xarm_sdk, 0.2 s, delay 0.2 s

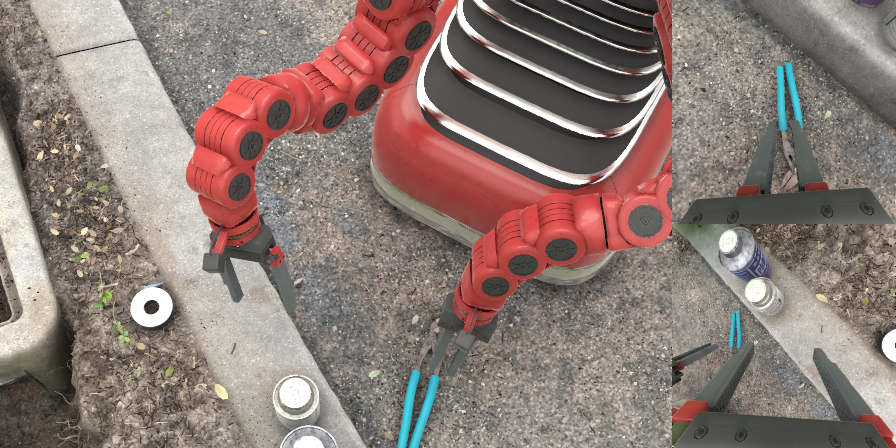R 579 -189 233, 23 35 -91, 19 -93 -31, 80. L 489 77 90, 41 -6 -91, 23 -96 16, 19. Camera 1029 228 1742, -36 -23 -90, -51 86 -2
right.set_servo_cartesian([579.1, -188.7, 233.5, -160.9, -16.6, 6.0])
right.set_gripper_position(850)
left.set_servo_cartesian([489.2, 76.8, 89.9, 169.9, -22.3, 17.2])
left.set_gripper_position(202)

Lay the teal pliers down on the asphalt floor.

right.set_servo_cartesian([579.1, -188.7, 233.7, -160.9, -16.7, 6.0])
left.set_servo_cartesian([510.5, 97.0, 146.2, 163.2, -27.3, 18.4])
left.set_gripper_position(850)
